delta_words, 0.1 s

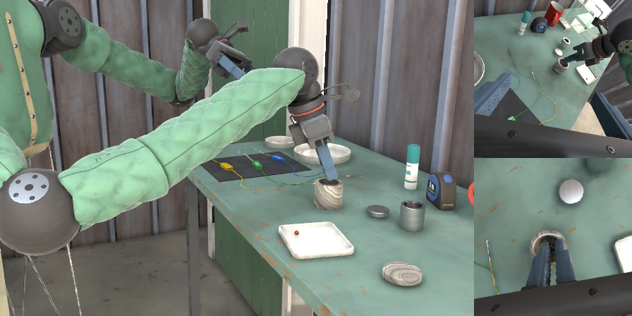R 179 299 927, 36 93 1, 3 0 -100, 8. L 39 154 1183, 60 47 -65, -56 -32 -76, 110. Camera 372, 0 28 96, 100 0 0

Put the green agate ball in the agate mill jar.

R right 1 down 6 away 9 tipaway 0 close 3 L right 0 tipaway 0
